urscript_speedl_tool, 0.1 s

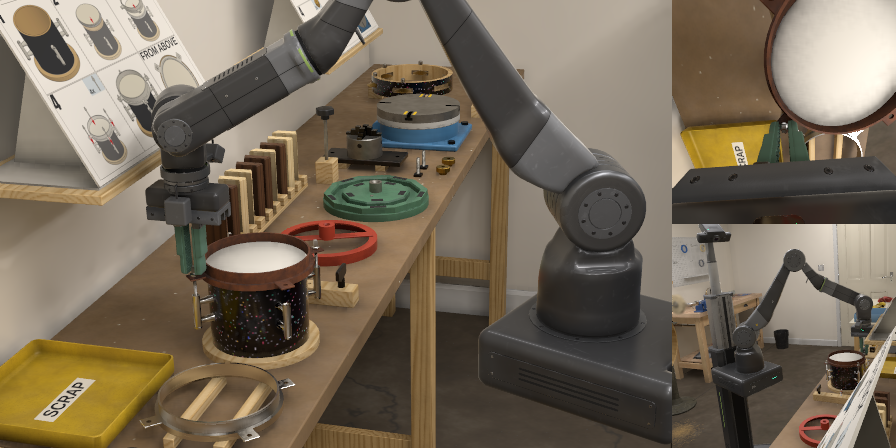R -227 626 1499, 0 100 0, 96 0 -29, 10. Base. Camera 1618, -1 36 93, 100 3 0

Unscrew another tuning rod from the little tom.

speedl(in_tool([0.000, 0.000, 0.000, 0.00, 0.00, 0.00]), a=5)
rq_move(254)
set_base([0.000, 0.000, 0.00])
